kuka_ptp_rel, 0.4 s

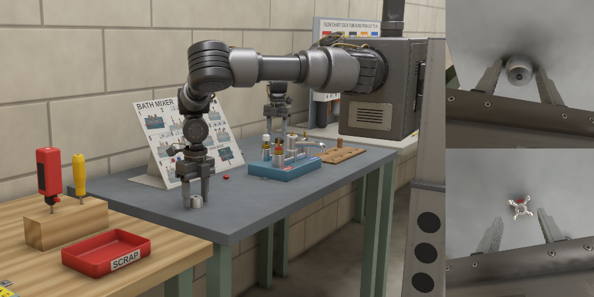R joints 100 36 -125 68 -66 18 30, 612 -413 887, 0 0 -100, -100 -6 0, 56. L joints 98 54 -123 107 -63 -3 -53, 461 402 839, 0 -1 -100, -24 -97 1, 56. Torso joints 726. Base. Camera -346 1535 1304, 52 -82 -22, -84 -54 1

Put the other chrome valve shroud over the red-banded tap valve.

L: PTP_REL {A1 0.00, A2 -0.04, A3 -0.01, A4 -0.05, A5 -0.04, A6 0.05, A7 -0.01}
L: GRIP(30.5)
